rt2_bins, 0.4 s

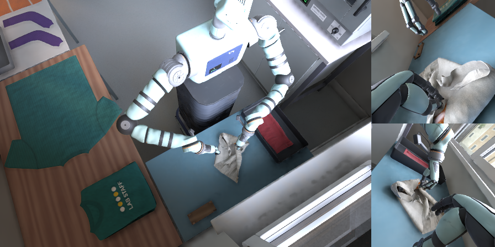R 373 -239 128, 0 0 -100, 58 82 0, 66, tips 13 -1 105, 18 78 106, 3 78 105. L 409 -65 49, -1 0 -100, -54 84 0, 0, tips 12 -35 103, 18 -41 105, 3 -44 104. Base. Camera 542 -439 1258, -30 14 -94, 50 86 -3

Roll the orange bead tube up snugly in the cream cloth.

0 128 128 128 128 128 128 44 128 128 128 128 128 128 128 128 128 128 128 128 128 128 128 138 128 137 128 127 121 127 128 121 128 128 128 128
